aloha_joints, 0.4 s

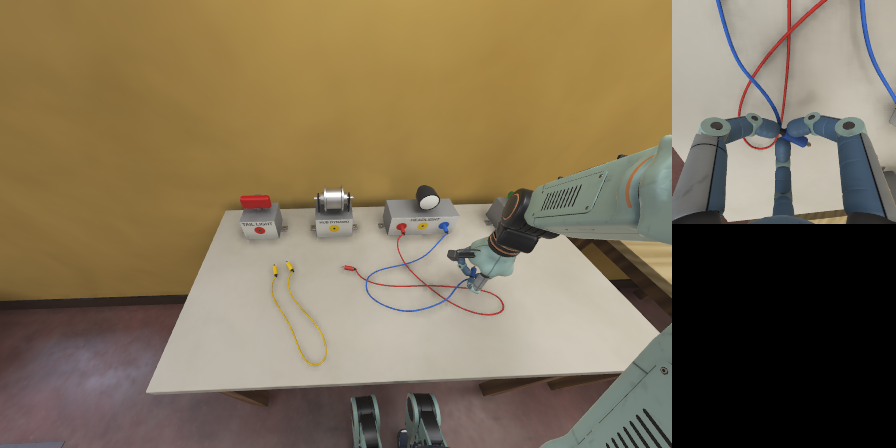R joints 24 3 121 7 40 3, 352 -157 63, 7 -3 -100, 84 -53 8, 12, tips 0 -14 131, 12 6 133, -13 6 133. Torso joints 132. Base. Head -2 46. Camera 67 207 582, 69 -3 -72, -4 -100 0
[0.420, 0.057, 2.113, 0.129, 0.706, 0.054, 0.09, 0.000, -0.014, 0.131, 0.012, 0.006, 0.133, -0.013, 0.006, 0.133, 0.132, 0.000, 0.000, 0.000, -0.041, 0.811]

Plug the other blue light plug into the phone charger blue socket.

[0.617, 0.249, 1.865, 0.211, 0.786, -0.405, 0.00, 0.000, -0.015, 0.131, 0.009, 0.005, 0.131, -0.010, 0.005, 0.131, 0.132, 0.000, 0.000, 0.000, -0.041, 0.809]
